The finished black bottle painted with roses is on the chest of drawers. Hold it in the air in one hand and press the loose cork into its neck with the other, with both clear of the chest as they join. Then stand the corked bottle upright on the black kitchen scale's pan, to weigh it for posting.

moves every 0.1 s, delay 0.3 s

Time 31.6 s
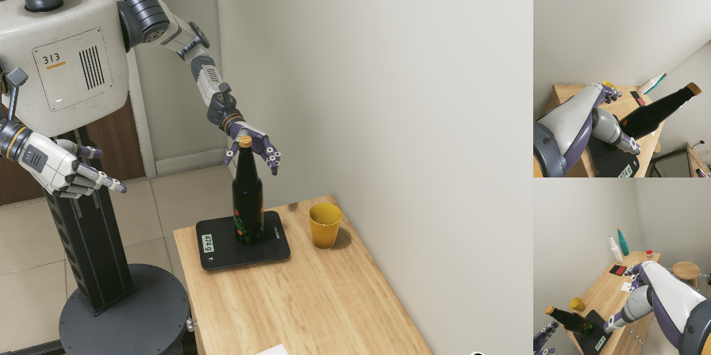C540 R432646435567560543554500416071t515488623i515606624m506543574r490541566l479539560e315658417 L492704513489520403401497510096t515512623i521394624m504394626r487393622l472395602e443684638

done
